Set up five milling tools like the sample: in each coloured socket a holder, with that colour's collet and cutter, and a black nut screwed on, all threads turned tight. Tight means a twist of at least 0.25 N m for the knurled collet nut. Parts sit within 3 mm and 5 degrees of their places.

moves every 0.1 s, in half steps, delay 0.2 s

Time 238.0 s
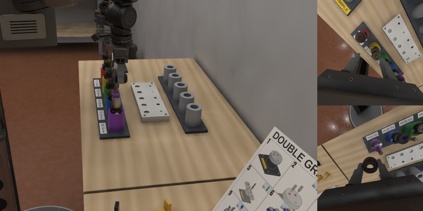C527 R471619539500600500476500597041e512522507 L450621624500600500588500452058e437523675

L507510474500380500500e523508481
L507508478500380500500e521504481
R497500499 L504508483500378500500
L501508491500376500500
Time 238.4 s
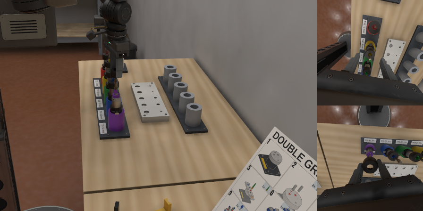C527 R468621544499600500452500588041e511525510 L451624619500600500594500534058e442524670

L500508496500386500500
L501506497500426500500
L501502497
hold
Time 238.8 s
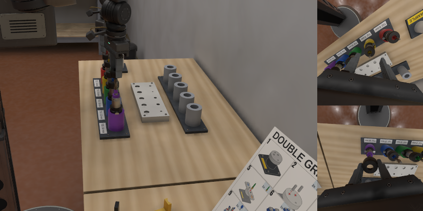C527 R468621544500600500453500588041e511525511 L452625617500600500540500592058e444526669

hold
hold
R500520500 L500516500
R502544499 L501534497500500500496
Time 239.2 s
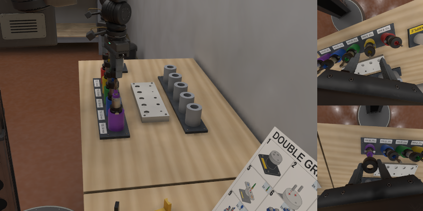C527 R468621544499600500453500588041e511525511 L452625617500600500534500594058e444526669

R501564497 L501552497e509540496
R502570499 L502556499500500500497e509546495
R499566498 L500550500e506544498
R498554501 L500538500e504534499
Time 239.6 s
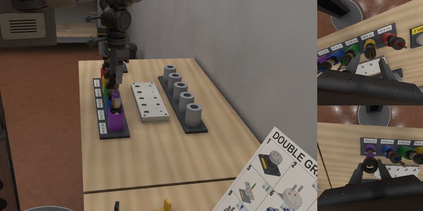C527 R468630544499600500452500588041e512536511 L452633616500600500534500594053e446534668

R497542499 L498530501e502524499
R497532499 L496526500500500500460
R502514499 L499512498499500498460
R500506500 L499506498500500500460
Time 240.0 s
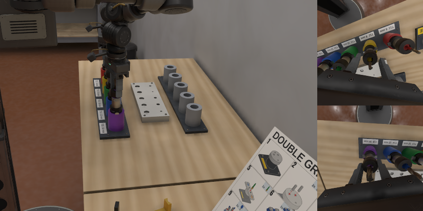C527 R468641543499600500453500588041e512545511 L452641617500600500534500594046e446539668

hold
R500502500500508500500 L500506500500508500500
R500502500500550500500 L500506500500548500500
R500504500500596500500 L499506498500594500500
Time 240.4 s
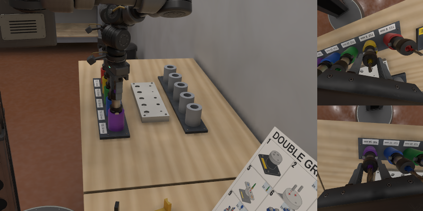C527 R468642543500600500453500588041e512546511 L452641616500600500535500594041e446539668

R500504500500622500500e501506497 L499506498500622500500e505500496
R500504500500628500500 L499506498500630500500
R500504500500630500500 L499506498501630502500
R502504499500630500500 L499506498501628502500e507500495
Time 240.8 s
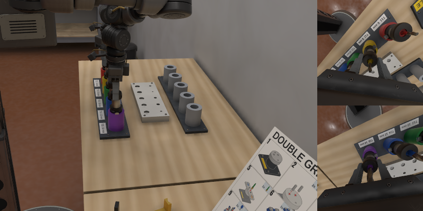C527 R468642543500600500516500599041e512546511 L452641616500600500584500554041e446539668

R502504499500630500500 L499506498500630500500
R502504499500630500500e500506500 L499506498500630500500e504494499
R500504500500630500500 L499506498500630500500
R500504500500628500500 L499506498501628502500
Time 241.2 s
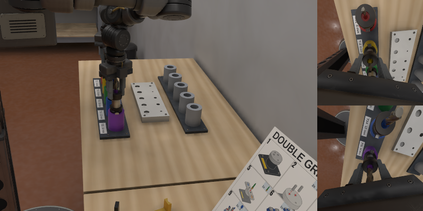C527 R468642543500600500587500549041e512548510 L452641617500600500594500467041e447538667

R500504500500628500500e497488510 L497506499501628502500e502502495
R502504499500630500500e496482512 L497506499501628502500
R502502499500630500500 L497506499499630503500e496514506
R502502499500630500500 L497506499499630503500
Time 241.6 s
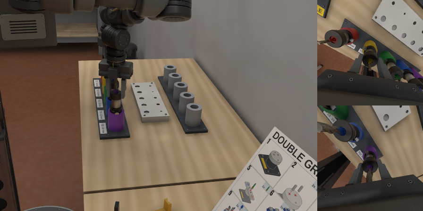C527 R468642543500600500593500463040e512546512 L452641616500600501534500406041e448537666

R500502500500628500500e497504503 L498506501501630502500
R500502500500628500500 L498506501500628500500
R500502500500630500500 L498506501500630500500
R500502500498628501500 L498506501501628502500
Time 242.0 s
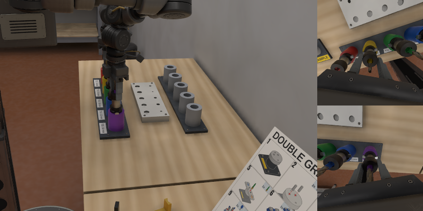C527 R468642543500600500529500404040e512546512 L452641616500600500447500415041e447538667

R500502500500628500500 L498506501501628502500
R500502500500630500500e499506498 L500506500501630502500e504498494
R500502500498628501500 L500506500500630500500
R500502500500628500500 L500506500500630500500
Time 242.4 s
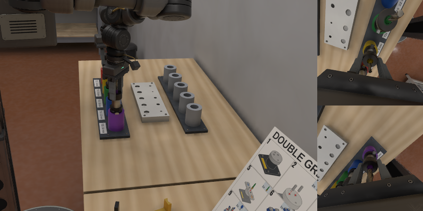C527 R468642543500600500442500418040e512548511 L452641616500600500401500488041e447538667

R500502500500628500500e500490504 L500506500500628500500e504498494
R500502500501618502500e500478506 L500506500500620500500
R500502500500576500500 L500506500500578500500
R500502500500532500500 L500506500501534502500
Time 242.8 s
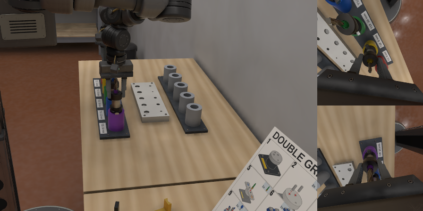C527 R468642543500600500400500494040e512546511 L452641616500600500428500570041e447537667

hold
hold
R500504500500498500510 L500506500500500500510
hold
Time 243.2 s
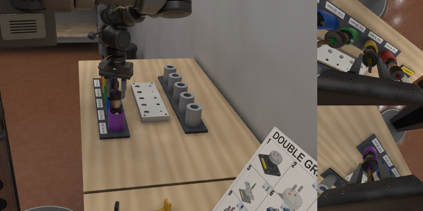C527 R468642543500600500402500518040e512546511 L452641616500600500448500585041e448536666

hold
R500502500
R500498500500492500509 L500498500500492500508
R499498498500450500500 L497498499500450500500
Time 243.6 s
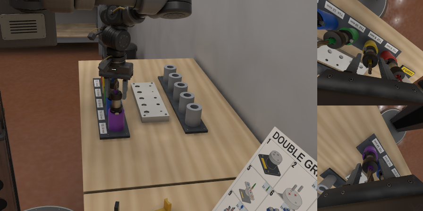C527 R468643543500600500402500517050e512547512 L452642616500600500448500585051e448537666

R500500500500404500500 L497500499500404500500
R500500500500378500500e500492504 L500500500500378500500
R500500500500372500500 L503500501500372500500
R500498500500372500500 L500500500500372500500e501502502
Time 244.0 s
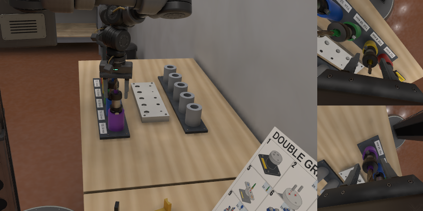C527 R468643543500600500403500474059e512546512 L452642616500600500416500555059e447538667

R500500500500372500500 L498500501500372500500
R500500500500372500500e495488510 L499500498500374500500
R499500498500372500500 L500500500500372500500
R500500500500372500500 L500500500502372499500e503504501
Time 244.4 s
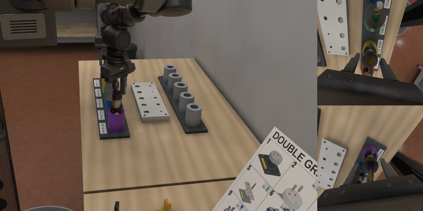C527 R468643543500600500460500408059e511544513 L452642617500600500405500469059e447539667

R500500500500372500500 L500500500502372499500
R500500500500374500500 L499500498500374500500e500500500
R500500500500374500500 L499500498500372500500
R500500500500372500500 L500500500500372500500
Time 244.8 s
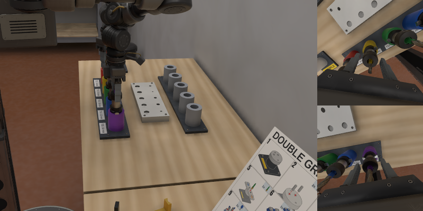C527 R468643543500600500547499412059e511543514 L452642616500600500465500406059e446540668

R498500501500372500500e500492504 L500502500500374500500e500504504
R500498500500372500500 L500500500500372500500
R500498500500372500500 L500500500502372499500
R500498500500374500500 L500498500502372499500
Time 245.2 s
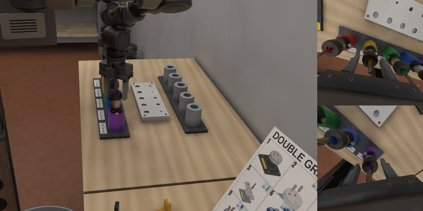C527 R468643544501600500598499482059e511541515 L452642616500600500551500414059e446541668

R500500500500372500500e501492502 L500500500500372500500e497506499
R500500500500372500500 L498500501500372500500
R500500500500372500500 L498500501500372500500
R500500500501374502500e500492500 L499500498500374500500e499502503
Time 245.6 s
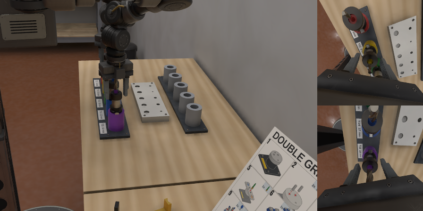C527 R468642543501600500576499565059e511540515 L452642616500600500599500487059e445542669

R499500498500380500460 L499500498500380500460
R499500498500422500460 L502500499500422500460
R499500498500468500460 L500500500500468500460
R500500500500494500460 L500500500500494500460
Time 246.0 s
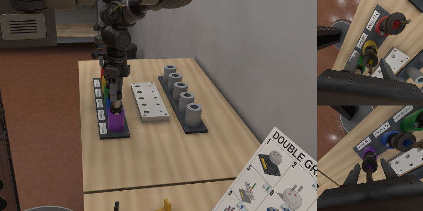C527 R468642543500600501501499600057e511539515 L452642616500600500575500566056e445543669

R500500500500500500490 L500500500500500500490
R500500500500502500490 L500500500500502500490
R500500500500510500490 L500500500500510500490
R500500500500550500500 L500500500500550500500
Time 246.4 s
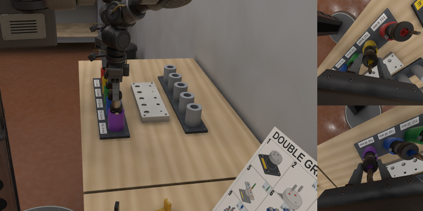C527 R468642543500600501495499600041e511539515 L452642616500600500571500570041e445543669

R500500500500596500500 L500500500500596500500e503494497
R500500500500622500500 L500500500500622500500
R500500500500626500500e503506497 L500500500500626500500
R500500500500626500500 L499500498500626500500
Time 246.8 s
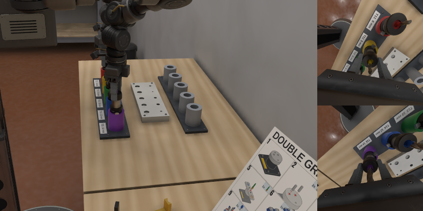C527 R468642543500600500539500592041e511540515 L452642616500600500595500532041e445542669

R500500500500628500500e500502500 L499500498500628500500e506492498
R500500500500630500500 L499500498500630500500
R500500500500628500500 L500500500500628500500
R500500500500628500500e501504497 L500500500500628500500e503494497
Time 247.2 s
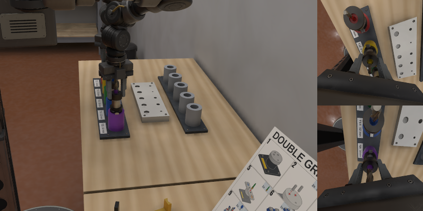C527 R468642543500600500596500528041e511541515 L452642616500600500585500447041e446541668

R500500500500628500500 L500500500500626500500
R500500500500628500500 L500500500500628500500
R500500500500628500500 L500500500500628500500e504492499
R500500500500628500500 L500500500500628500500
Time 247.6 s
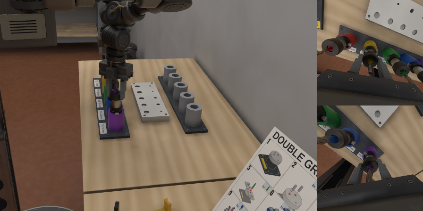C527 R468642543500600500582500442041e511543514 L452642616500600500512500401041e446541668

R500500500500628500500e499504498 L500500500500628500500
R500500500500628500500 L500500500500630500500
R500500500500628500500 L500500500500628500500
R500500500500628500500e502504495 L500500500500628500500e505490496
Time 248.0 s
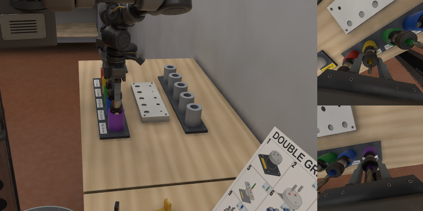C527 R468643543500600499506500400041e511544513 L452642616500600500430500429041e447539667

R500500500500628500500 L500500500500626500500
R500500500500626500500 L500500500500628500500
R500500500500628500500 L500500500500628500500
R500500500500628500500e499504498 L500500500500628500500
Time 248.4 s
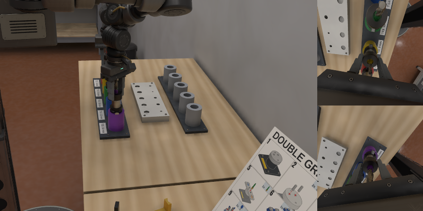C527 R468643543500600500419500441041e512545512 L452642616500600500402500522041e447538667

R500500500500618500500 L500500500500618500500
R500500500500578500500 L500500500500578500500
R500500500500532500500 L500500500500532500500e505494496
hold
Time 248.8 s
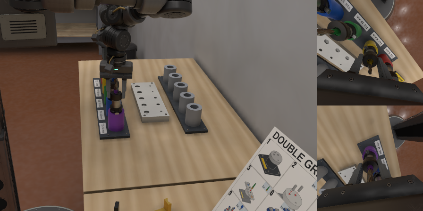C527 R468643543500600500401499511041e512546511 L452642616500600500442500582041e447538667

hold
hold
R500500500500500500510 L500500500500500500510
R500500500500500500509 L500500500500500500509
hold
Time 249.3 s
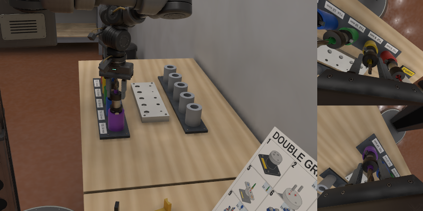C527 R468643543499600500401499517041e512546511 L452642616500600500448500585041e448537666

hold
R500500500500474500509 L500500500500474500509
R499500498500426500500 L500500500500426500500
R499500498500388500500e498488507 L500500500500388500500
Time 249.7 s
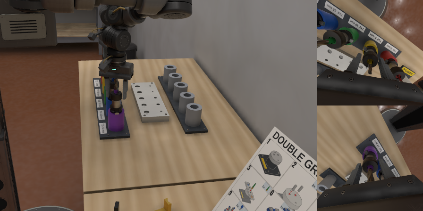C527 R468643543500600500401499516050e512546511 L452642616500600500447500585050e447537666

R500498500500374500500 L500500500500372500500
R501498502500372500500 L499500498500372500500e502502499
R498500501500372500500 L497500499500372500500
R499500498500372500500 L500498500502374499500
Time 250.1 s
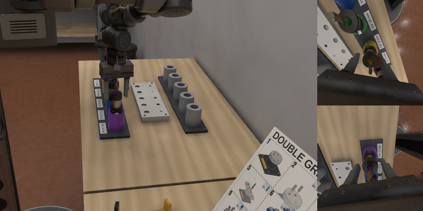C527 R468642543500600500417499444059e512545512 L452643616500600500403500524059e447539667

R501500497500374500500 L500498500502374499500
R500500500500372500500e497490508 L500500500500372500500e499504498
R500500500500372500500 L500500500500372500500
R501498502502372499500 L500500500500372500500
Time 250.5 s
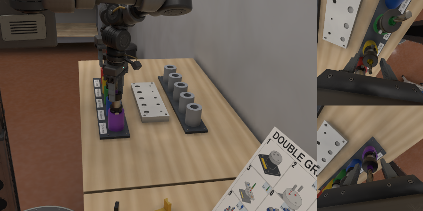C527 R468643543500600499493499400059e511544513 L452642616500600500421500439059e447540667

R500500500502372499500 L499500498500372500500e500504504
R500500500500374500500 L500500500500374500500
R499500498500374500500e500490504 L500500500502374499500
R500500500500374500500 L498500501502372499500
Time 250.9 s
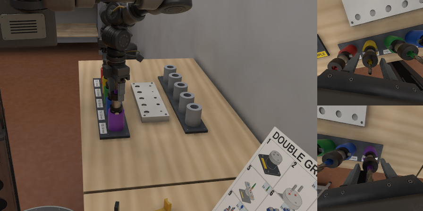C527 R468642543501600500574500432059e511543514 L452642616500600500498500400059e446541668

R500500500500374500500 L499500498499374498500e499500503
R498500501500372500500 L500500500499372498500
R498500501500374500500 L500500500500374500500
R500500500500372500500e501494502 L500500500500372500500
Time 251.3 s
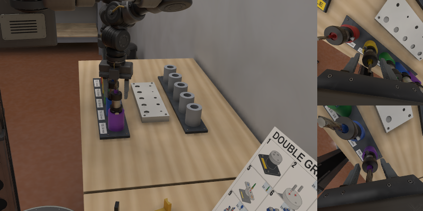C527 R468642543501600500599499515059e511541515 L452642616500600500577500436059e446541668

R502500499500372500500 L500500500500372500500
R500500500500370500500 L500500500500372500500e500502500
R498498501500372500500e498490505 L499500498500372500500
R500498500500400500460 L499498498500398500460
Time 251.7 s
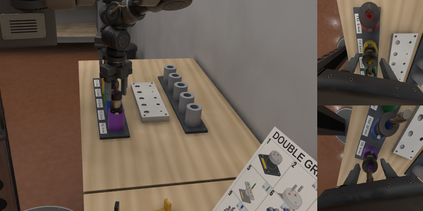C527 R468643543500600500550499586059e511540515 L452643616500600500598500520059e445543669

R499500498500446500460 L499498498500446500460
R499502498500484500460 L500500500500484500460
R500500500500498500460 L500500500500500500460
R500500500500502500490 L500500500500502500490
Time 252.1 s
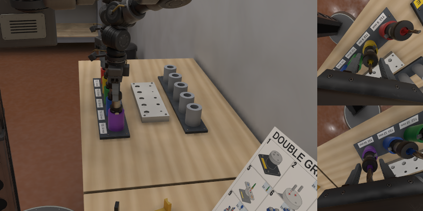C527 R468643543500600501495499600041e511539516 L452642616500600500571500570040e445543669

R500500500500502500490 L500500500500500500490
R500500500500528500490 L500500500500526500490
R500500500500574500500 L500500500500574500500
R500500500500612500500e504504499 L500500500500614500500
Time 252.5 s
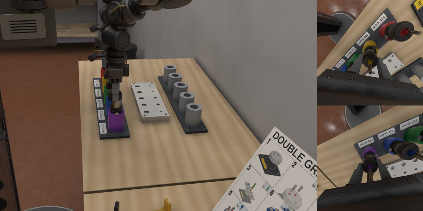C527 R468643543500600501496499600041e511539516 L452642616500600500572500569040e445543669

R500500500501626502500 L500500500500626500500
R500500500500628500500 L500500500500628500500e505488496
R500500500500628500500 L500500500500628500500
R500500500500628500500e501500502 L500500500500628500500
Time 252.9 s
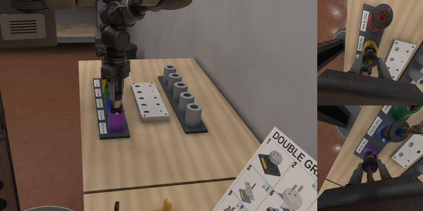C527 R468643543500600501567499575041e511541515 L452642616500600500600500500040e445542669

R500500500500628500500 L500500500500628500500
R500500500500628500500 L500500500500628500500
R500500500500626500500 L500500500500626500500e503492497
R500500500500626500500 L500500500500626500500
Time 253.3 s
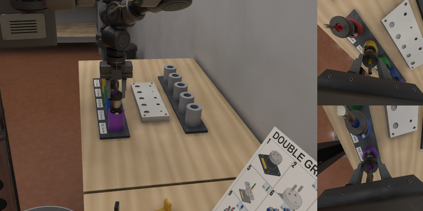C527 R468643543501600500600499494041e511542515 L452643616500600500562500421040e446542668

R500500500500626500500e501504497 L500500500500626500500
R500500500500628500500 L500500500500628500500
R500500500500628500500 L500500500502628499500
R500500500500628500500e499508498 L500500500502628499500e504492494
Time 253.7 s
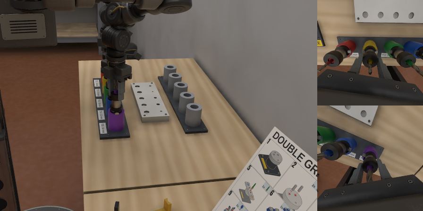C527 R468643543500600500558499419041e511543514 L452643616500600500478500402040e446540668

R500500500500628500500 L500500500500628500500
R500500500500626500500 L500500500500628500500
R500500500500628500500e500504496 L500500500500628500500e502492495
R500500500500628500500 L500500500500626500500
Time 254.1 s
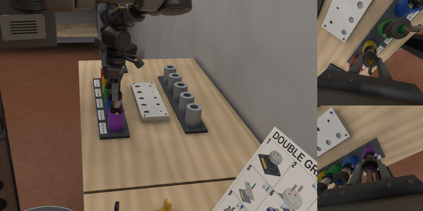C527 R468643543500600499472499404041e512545513 L452643616500600500410500457040e447539667

R500500500500628500500 L500500500500628500500
R500500500500628500500 L500500500500628500500
R500500500500628500500e499502498 L500500500500628500500e507494495
R500500500500602500500 L500500500500602500500
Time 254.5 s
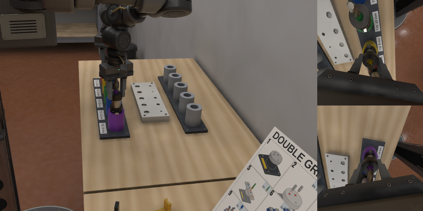C527 R468643543499600500408499461041e512546511 L452643616500600500410500543040e447538667

R500500500500552500500 L500500500500554500500
R500500500500516500500
hold
hold
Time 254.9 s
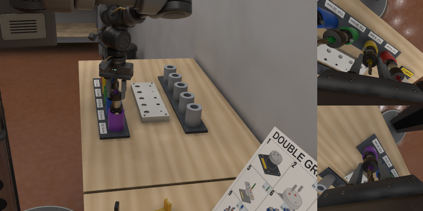C527 R468643543499600500401499517041e512546511 L452643616500600500448500585040e448538666

R500500500500500500510 L500500500500500500510
hold
hold
hold
R500500500500492500509 L500500500500490500509
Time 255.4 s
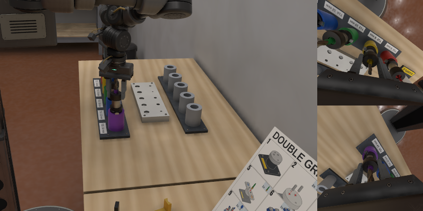C527 R468643543499600500402499518050e512546511 L452643616500600500448500585050e448538666

R500500500500450500500 L499500498500450500500
R500500500500404500500 L499500498500404500500
R500500500500378500500 L500500500500378500500e501502502
R500500500500374500500 L500500500500374500500
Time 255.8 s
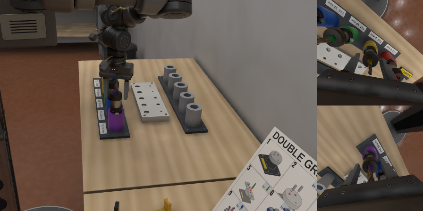C527 R468643543499600500400499495060e512546511 L452643616500600500430500571059e447539667

R500498500500372500500e495490510 L500500500502372499500
R499498498500372500500 L500498500502372499500
R499500498500372500500 L500500500499372498500
R497502499500372500500e498492507 L498500501499372498500e499504503
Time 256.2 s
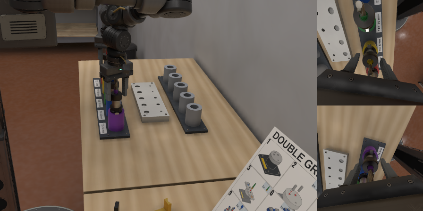C527 R468643543500600499440499420060e512545513 L452643616500600500400500491059e447539667

R498500501502372499500 L497500499500374500500
R501498502502374499500 L500500500500374500500
R502500499500374500500 L500500500500372500500
R500500500500372500500e500488506 L500500500500372500500e498500501
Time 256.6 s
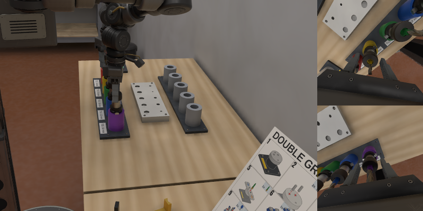C527 R468643543500600500526500404060e511544514 L452643616500600500445500417059e446540668

R500500500500370500500 L500500500500372500500
R500500500500372500500 L500500500500372500500
R500500500500374500500 L500500500500374500500
R500500500500374500500 L500498500500374500500e498502501
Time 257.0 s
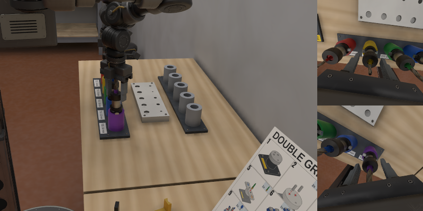C527 R468643543501600500592499461060e511542514 L452643616500600500531500405059e446541668

R500500500500372500500 L499500498500372500500
R500500500500372500500e501488504 L499500498500372500500
R500498500500374500500 L500500500500374500500
R500498500500372500500 L500500500500372500500
